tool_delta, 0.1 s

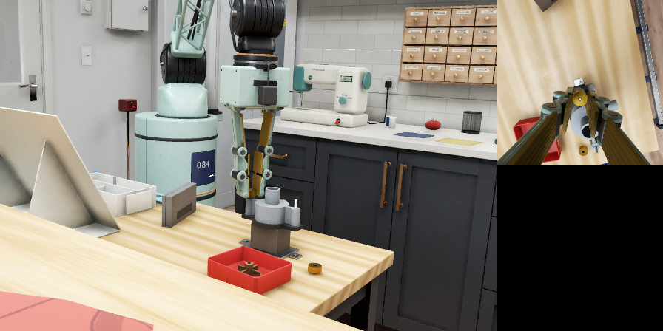R 14 247 1059, 0 100 0, 87 0 49, 23. Camera 1196, 1 19 98, 100 -4 0

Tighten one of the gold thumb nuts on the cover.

R499501499500500544477
